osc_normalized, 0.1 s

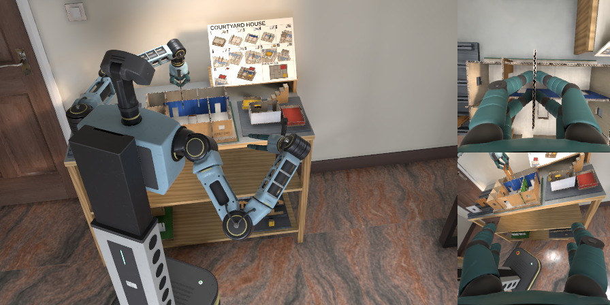R 283 -396 270, 57 62 -54, 55 -78 -32, 112, tips 19 -66 131, 19 66 131, -19 66 131, -19 -66 131. L 668 170 187, 29 18 -94, 51 -86 -1, 0, tips 19 7 129, 19 -6 130, -19 -6 128, -19 7 129. Base. Camera -913 -793 1307, 69 32 -65, 39 -92 -4

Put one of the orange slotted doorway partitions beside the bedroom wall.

[0.000, 0.000, 0.000, 0.000, 0.000, 0.000, -1.00, 0.000, 0.000, 0.000, 0.000, 0.000, 0.000, 0.000, 0.000, 0.000, 0.000, 0.000, 0.000, 0.001, 0.000, -0.014, 0.000, 0.000, 0.000, 1.00, 0.000, 0.000, 0.000, 0.000, 0.000, 0.000, 0.000, 0.000, 0.000, 0.000, 0.000, 0.000, 0.000, 0.000, 0.000]
